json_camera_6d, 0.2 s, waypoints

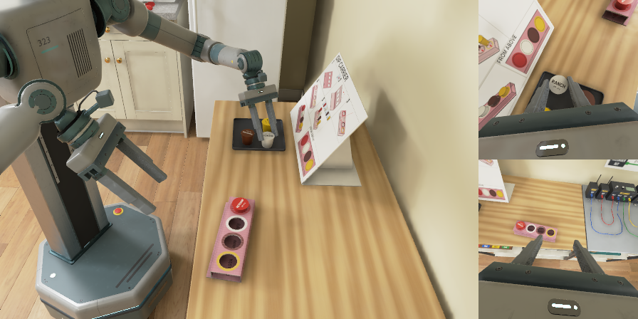R -172 64 761, 63 64 45, -9 64 -77, 80. L 101 -86 1332, 25 96 15, -88 29 -38, 47. Base. Camera 834, 2 -77 -64
{"right": {"position": [-0.172, 0.064, 0.761], "rotation": [0.775, -0.439, -0.455, -0.091, 0.635, -0.767], "gripper": 0.080}, "left": {"position": [0.101, -0.086, 1.332], "rotation": [0.407, 0.038, -0.913, -0.879, 0.289, -0.380], "gripper": 0.047}, "base": [0.000, 0.000, 0.000]}

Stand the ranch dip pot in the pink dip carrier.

{"right": {"position": [-0.172, 0.064, 0.761], "rotation": [0.774, -0.439, -0.455, -0.091, 0.635, -0.767], "gripper": 0.080}, "left": {"position": [0.100, -0.086, 1.332], "rotation": [0.405, 0.035, -0.914, -0.879, 0.290, -0.378], "gripper": 0.044}, "base": [0.000, 0.000, 0.000]}
